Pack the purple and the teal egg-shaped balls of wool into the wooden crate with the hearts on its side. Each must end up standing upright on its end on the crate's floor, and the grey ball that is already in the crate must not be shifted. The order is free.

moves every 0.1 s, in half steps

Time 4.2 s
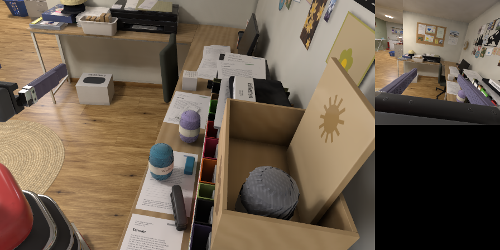C539 R422562369508513599600499492128

R500498500
R500500502498498498500
R502504506496496494500
R506508514490490488500
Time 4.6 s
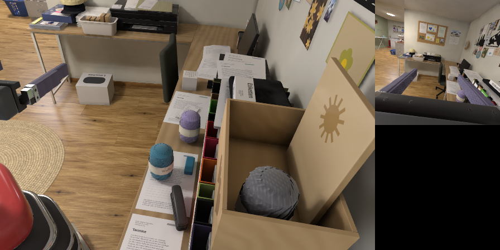C539 R422562370506515599600496494128

R511514522485484480500
R515524532479476471500
R519530537475468463500
R523534543473460457500
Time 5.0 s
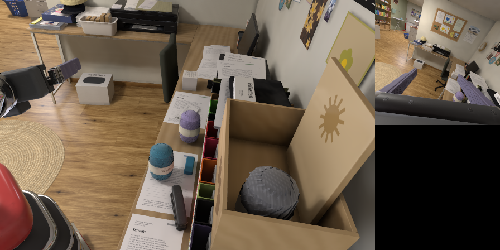C539 R426568377492531595595474517128

R523536545473454451500
R525538545474452449500
R527538545477450451500
R527536543481448451500
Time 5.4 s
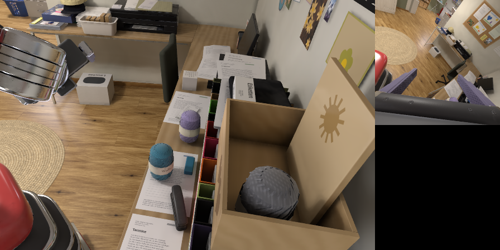C539 R431577387474554580566449555128

R525536541483446452500
R527534541485444452500
R529534541487442454500
R529534539489440456500
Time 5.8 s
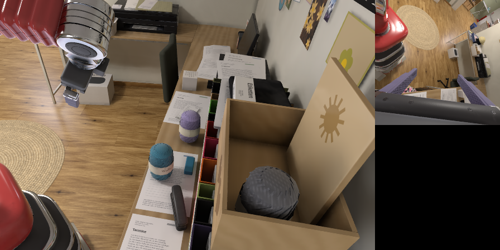C539 R437584396465572560517442580128

R529532539489440458500
R529532539491440460500
R529532539491438460497
R531530539493436462500
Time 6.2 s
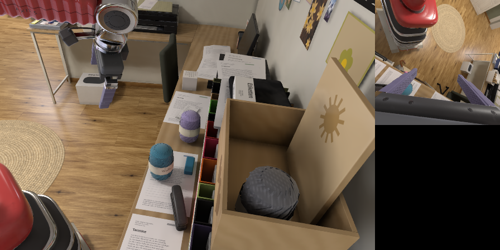C539 R443592404466586538462451579128

R531528537493434464500
R533530537493434464500
R533528539493434466500
R533528539493434468500
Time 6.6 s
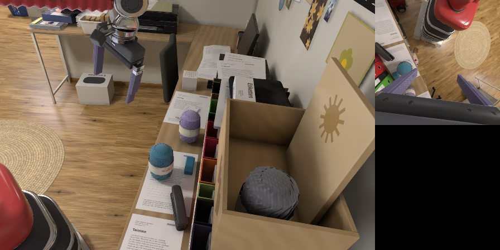C539 R451598413476595518419470550125

R533528539493432468500
R533526539493432468500
R535526541491432470500
R535526541489432472500
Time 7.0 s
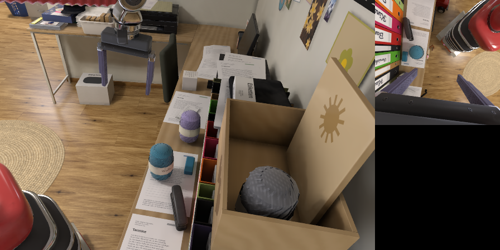C539 R458605421492600503400492504125

R535524541489432472500
R537524541489432472500
R537524543489430472500
R537524545487430472500
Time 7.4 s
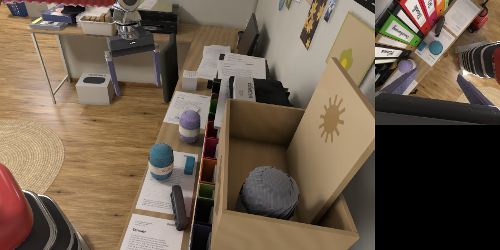C539 R466610430513599496412510454125

R535522545487432472500
R537524547487432472500
R539526547485432472500
R541530549483432470500
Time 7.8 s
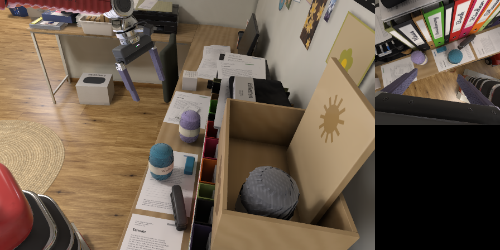C539 R474616441535594497449516416125

R544536551483432470500
R550544553483434470500
R556554554481436471500
R560564552483442472500
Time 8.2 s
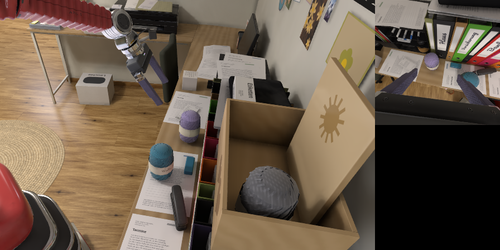C539 R486627452554584506498508400125

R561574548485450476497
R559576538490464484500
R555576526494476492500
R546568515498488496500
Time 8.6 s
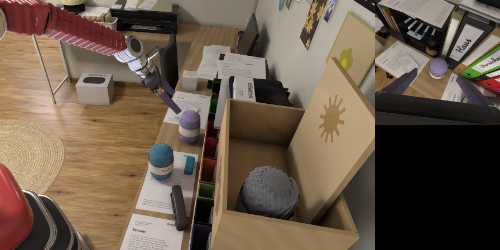C539 R498643460559580513523499403122

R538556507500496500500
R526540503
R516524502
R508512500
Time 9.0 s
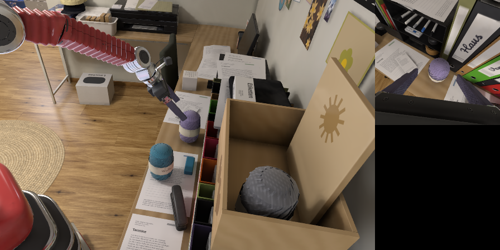C539 R503651461559580514524500403122

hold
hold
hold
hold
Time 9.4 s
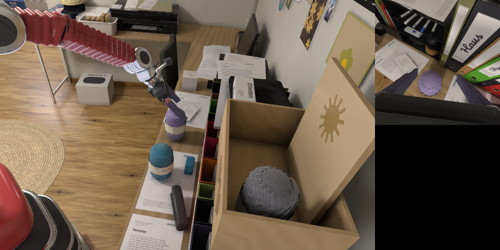C539 R503651461559580514523500403122

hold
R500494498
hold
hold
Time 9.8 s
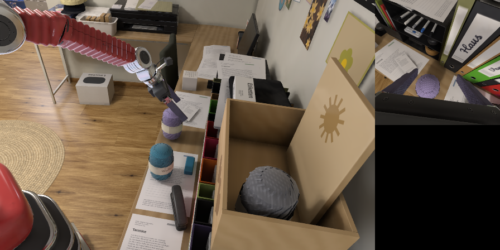C539 R503651461559580514523500403122

R498498500
R492496500500498502500
R484496498500494502500
R472494499500490500500
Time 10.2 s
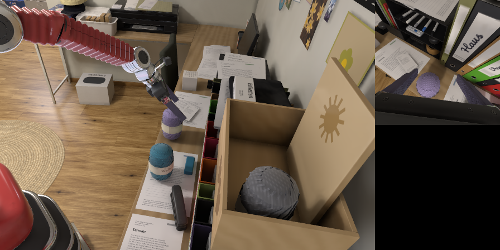C539 R501651461558580516526500403122

R460494499500486500500
R444492500500478500500
R438494500500474500500
R456514507500478502500
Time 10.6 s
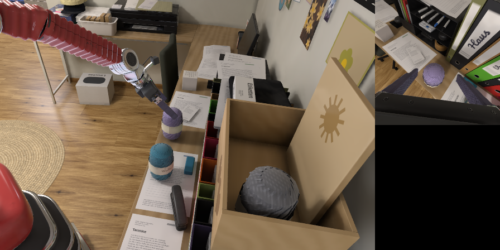C539 R489650461555580525541500409122

R484538514500484502494
R513554518
R529554519500496500490
R533550517
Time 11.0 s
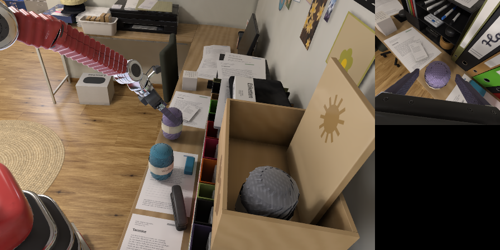C539 R493661465553580527546500411112

R528540513500500500496
R520526509
R512514506
R506504502
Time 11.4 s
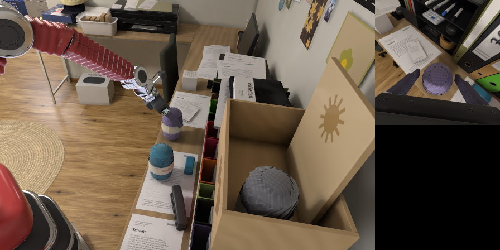C539 R497667467553580527546500411110

hold
hold
R498496500502500500460
R498496500502500500460
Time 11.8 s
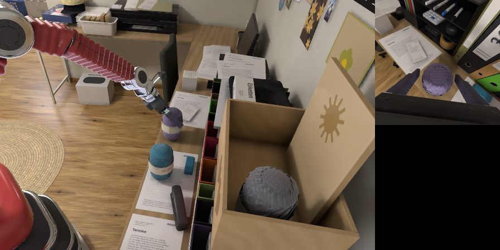C539 R497667467553580528546500411110

R500498500500500500460
hold
R498498500500500500460
R498496498500500500460
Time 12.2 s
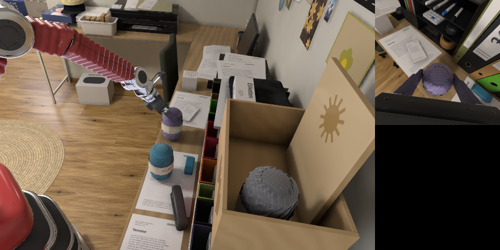C539 R497667467553580528546500411087

R500496498500500500460
R500498500500500500490
R500498500500500500490
R500498500500500500490
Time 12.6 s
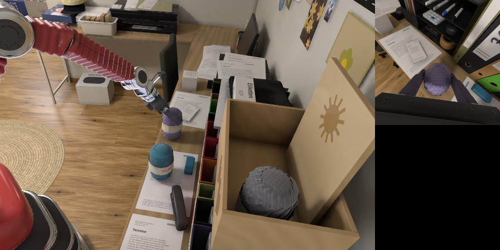C539 R497667467553580528546500411075

R500498498500500500490
R500498498500500500490
R498498500500500500490
R498498500500500500490
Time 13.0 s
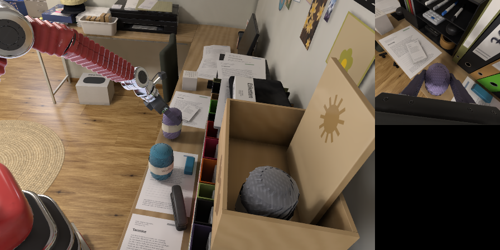C539 R497667467553580528546500411070

R500498500500500500490
R500498500500500500490
R500498498500500500490
R500498498500500500490
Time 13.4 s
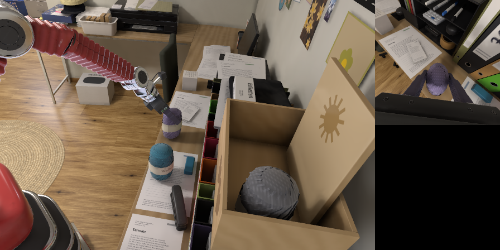C539 R497667467553580528546501411063

R500498498500500500490
R500496500498500500496
R500490500498500500496
R500480500
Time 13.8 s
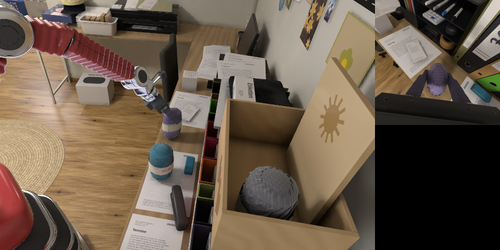C539 R497666467553580527546500411058

R500460498500500500496
R500442496
R502422486500502498500
R501412474500506498506
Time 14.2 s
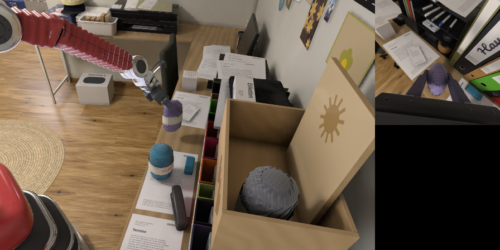C539 R497653465554580527545500411057

R501408456502508500500
R502410442500510500506
R504412428500512500500
R504416422500512498506
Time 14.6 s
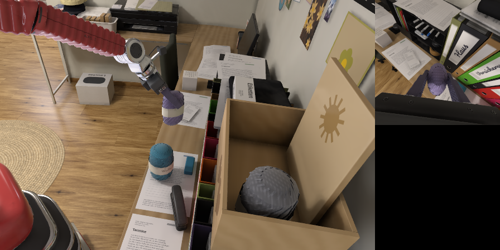C539 R497635452556579524538501408056

R504418418500514498500
R501418416500514498506
R501416416500514498500
R502418418500514500506
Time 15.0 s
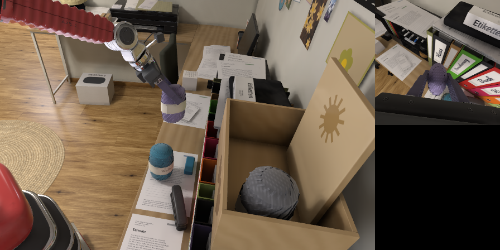C539 R497618434559578519529501404055

R504420418498514500500
R504418418498514498506
R504418418500514498500
R503418416500514498500
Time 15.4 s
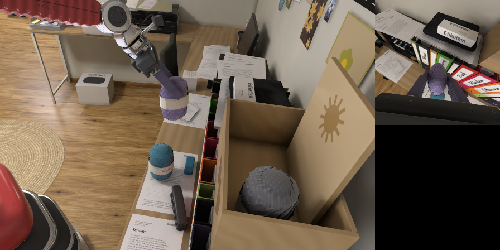C539 R498601417561578513520501402054

R503418416500514498506
R502418418500514498500
R501418416498514498500
R503418416498514498506
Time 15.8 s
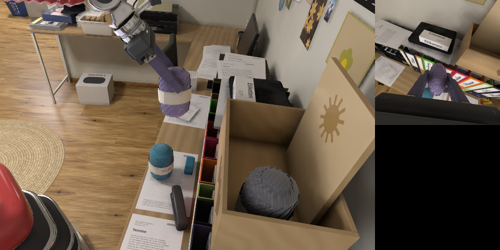C539 R499584399563577507510500401053

R504418418500516498500
R504418418500516498500
R507420416498514498506
R513424416498514498500
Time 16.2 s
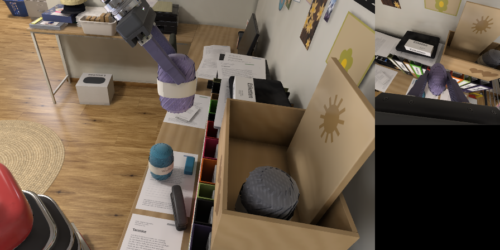C539 R500567381565576500500500400053

R525432415498514498500
R538440417500514496500
R550450422500514496506
R562460426498512496500
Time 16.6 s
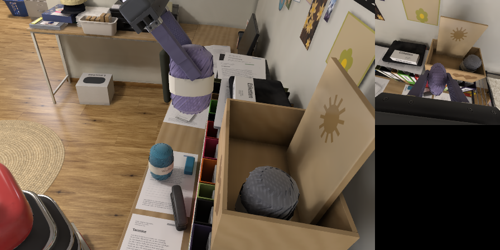C539 R509555364565575494490501401052

R572474434498512496500
R576484442498510494500
R580492448498510494500
R583496452500508494506
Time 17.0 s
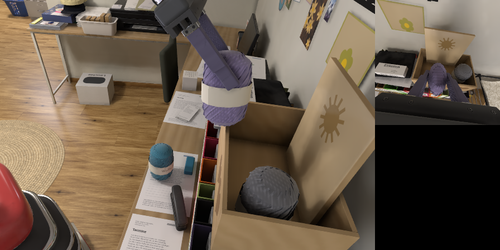C539 R525552352567574488483500402052

R583500456500508494500
R579500458498508494500
R569500462498506496500
R555498470500504496500
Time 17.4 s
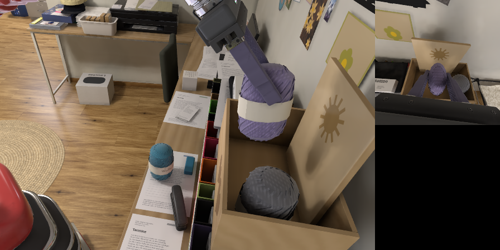C539 R541553344568572485478500402052

R537498479500504496500
R524498487
R510498494
R502496498
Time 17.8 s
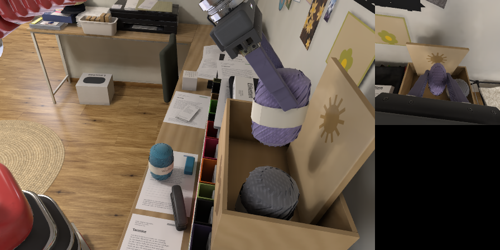C539 R545553341569571484477500403052

hold
hold
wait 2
R504502500
R510508498500502500500
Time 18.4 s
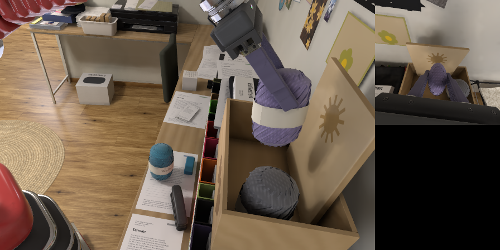C539 R546553342569571484477500403052

R520518497500502500506
R528528497500502500500
R534544495500502502500
R534558493500504504500
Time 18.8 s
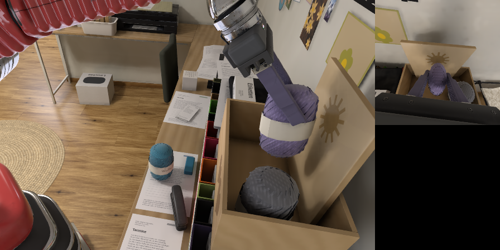C539 R552562341567572483475500403052

R526570493502502508500
R516574496502500512500
R510572496502500514500
R508562498504500512500
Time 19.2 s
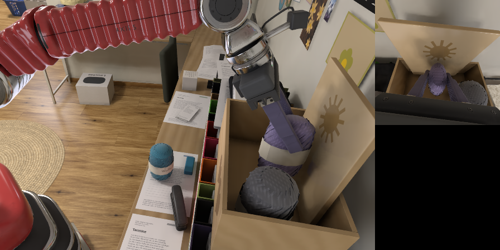C539 R556577340561578483474499403052

R506548498
R502538498502500504500
R500524498500500504500
R500518498
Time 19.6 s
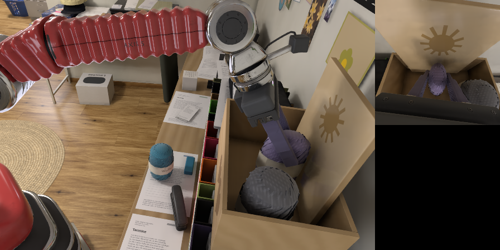C539 R557585340558580484474500403051

R500508500
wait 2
R500500500500500500515
R500498500500500500540
hold
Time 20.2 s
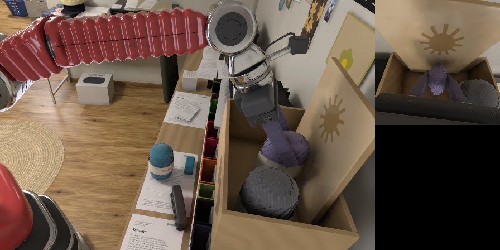C539 R557585340558580484474500403052

hold
hold
hold
hold
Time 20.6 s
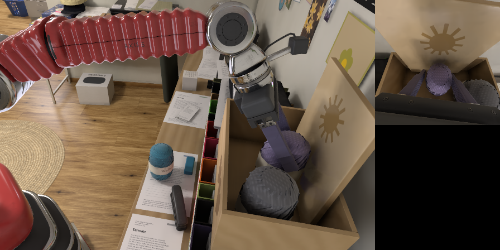C539 R557585340558580484474500403080

hold
hold
hold
R496490500
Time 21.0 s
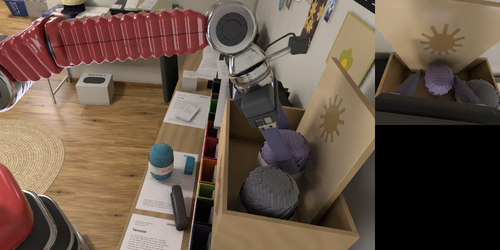C539 R557585340558580484474500403091

R490482502
R480470505
R472458507500500498500
R464438509500500496500
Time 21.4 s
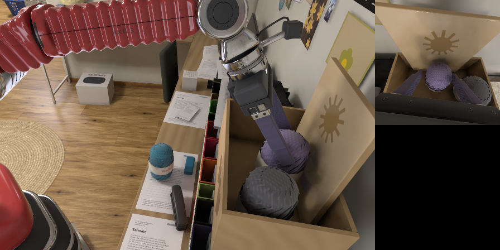C539 R552578341559579484474500403091

R458422511498500494500
R450414515498500492500
R443414520498498492507
R429436530498496494500
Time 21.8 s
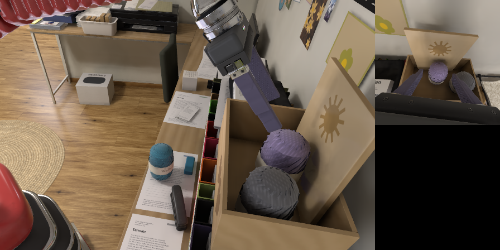C539 R541561345564575483475500403091

R415466541500494496515
R407490549500492498500
R405506551500490500513
R406516553500488502500
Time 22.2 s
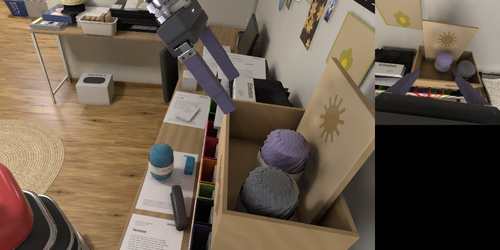C539 R521561355566574487481500402113

R408520553500488504505
R412530557502488504500
R416540559502488506503
R420546558502486506500
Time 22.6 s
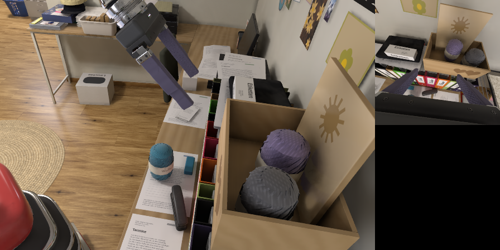C539 R503568367566575493490500400121

R426554560500486508500
R432560560500486508500
R438566562502486510500
R440570560502486510500
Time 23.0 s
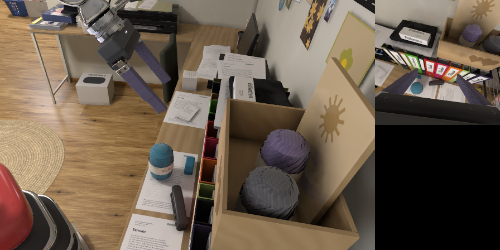C539 R489582380562579500500500400121

R442572560500484510500
R442574560500484510500
R444574560500486510500
R450578558500486510500
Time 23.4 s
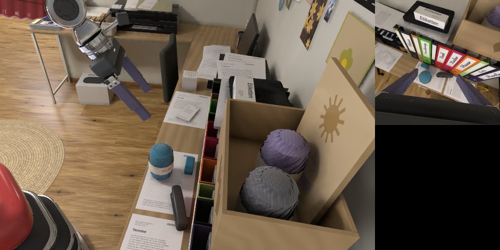C539 R477598392557582506511499401121

R458584555500486510500
R466590551500488510500
R477594545500490510500
R491598538500490508500
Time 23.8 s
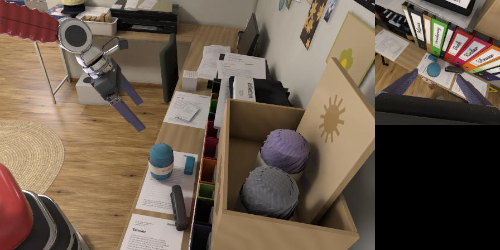C539 R471618403550586510519500402121

R503600532498492508500
R513594524498496508500
R520586515500498506500
R522570507500498504500
